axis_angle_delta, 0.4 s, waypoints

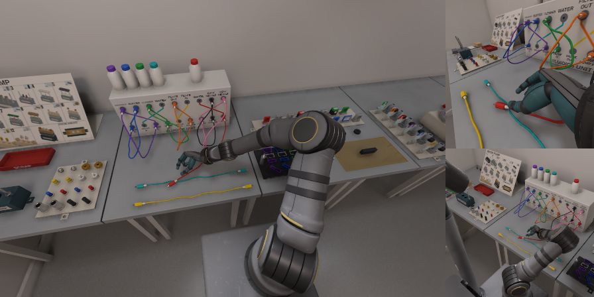R 429 241 58, -37 68 -63, 88 47 -1, 11, tips 13 22 104, 12 56 106, 5 37 62. Base. Head -10 51. Camera 15 146 675, 62 -11 -78, -17 -98 0

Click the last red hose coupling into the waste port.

position: -0.3 0.6 -2.4; rotation: 0.21 0.84 -0.50 5.2; gripper: 1.2; thumb: 0.0 0.0 0.0; index: -0.1 0.0 0.0; middle: 0.0 -0.1 -0.1
base: 0.0 0.0 0.0
